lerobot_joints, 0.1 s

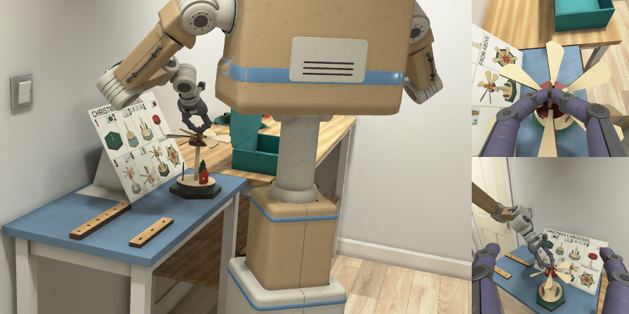R joints 31 38 -14 104 -65 26 139, 400 -112 1252, 12 99 -7, 99 -12 -2, 126, tips 0 -74 146, 0 74 147. L joints 28 36 -44 111 -50 -49 160, 437 148 1007, 55 -35 -76, -60 -80 -6, 0, tips 0 7 145, 0 -6 146. Torso joints 680. Base. Camera -1459 659 1467, 91 -31 -27, -30 -95 7
{"right_j1.pos": 31.3, "right_j2.pos": 37.7, "right_j3.pos": -13.8, "right_j4.pos": 103.6, "right_j5.pos": -65.0, "right_j6.pos": 25.6, "right_j7.pos": 139.3, "right_grip.pos": 100, "right_thumb_x.pos": 0.0, "right_thumb_y.pos": -74.4, "right_thumb_z.pos": 146.1, "right_index_x.pos": 0.0, "right_index_y.pos": 73.6, "right_index_z.pos": 146.7, "left_j1.pos": 28.5, "left_j2.pos": 35.5, "left_j3.pos": -44.2, "left_j4.pos": 111.2, "left_j5.pos": -50.4, "left_j6.pos": -48.8, "left_j7.pos": 160.5, "left_grip.pos": 0, "left_thumb_x.pos": 0.0, "left_thumb_y.pos": 6.8, "left_thumb_z.pos": 144.8, "left_index_x.pos": 0.0, "left_index_y.pos": -6.4, "left_index_z.pos": 146.2, "t1.pos": 679.9, "forward.pos": 0.0, "left.pos": 0.0, "turn_left.pos": 0.0}

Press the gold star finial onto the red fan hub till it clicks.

{"right_j1.pos": 31.3, "right_j2.pos": 37.7, "right_j3.pos": -13.8, "right_j4.pos": 103.6, "right_j5.pos": -65.0, "right_j6.pos": 25.6, "right_j7.pos": 139.3, "right_grip.pos": 100, "right_thumb_x.pos": 0.0, "right_thumb_y.pos": -74.4, "right_thumb_z.pos": 146.1, "right_index_x.pos": 0.0, "right_index_y.pos": 73.6, "right_index_z.pos": 146.8, "left_j1.pos": 28.5, "left_j2.pos": 35.5, "left_j3.pos": -44.2, "left_j4.pos": 111.2, "left_j5.pos": -50.4, "left_j6.pos": -48.8, "left_j7.pos": 160.5, "left_grip.pos": 0, "left_thumb_x.pos": 0.0, "left_thumb_y.pos": -24.1, "left_thumb_z.pos": 122.9, "left_index_x.pos": 0.0, "left_index_y.pos": 38.7, "left_index_z.pos": 108.8, "t1.pos": 679.8, "forward.pos": 0.0, "left.pos": 0.0, "turn_left.pos": 0.0}
